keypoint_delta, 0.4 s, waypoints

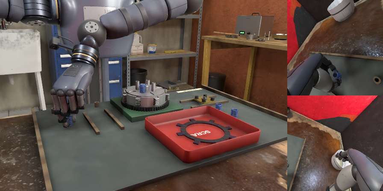R -342 -29 505, 0 100 0, 1 0 -100, 96, tips 15 -12 123, 21 106 124, 4 106 125, -13 107 122, -28 104 102. L -176 241 540, 0 100 0, 31 0 95, 5, tips 15 -32 124, 16 -60 125, 6 -44 65, -10 -41 57, -22 -41 52. Camera 268, 1 31 95, 100 -2 0

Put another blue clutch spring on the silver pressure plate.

R500500500 L501493501498499494501499504t501492498i501507498m500499498r500498499l500500499
